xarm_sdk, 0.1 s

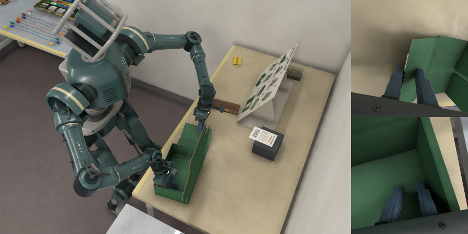R 475 -149 28, 47 -1 -88, 11 -99 7, 26. L 427 189 42, 5 -35 -94, 15 -92 35, 22. Base. Camera 879 -731 1361, -35 54 -77, 86 51 -4
right.set_servo_cartesian([474.6, -148.7, 28.0, 175.2, -27.7, 8.8])
right.set_gripper_position(201)
left.set_servo_cartesian([427.2, 188.6, 42.4, 159.4, 0.4, 9.0])
left.set_gripper_position(171)
base.move(0.0, 0.0, 0.0)

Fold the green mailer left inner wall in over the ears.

right.set_servo_cartesian([475.1, -148.3, 24.2, 176.0, -28.1, 8.5])
left.set_servo_cartesian([429.6, 172.2, 63.7, 164.0, 0.3, 9.0])
left.set_gripper_position(76)
base.move(-0.1, 0.1, 0.0)
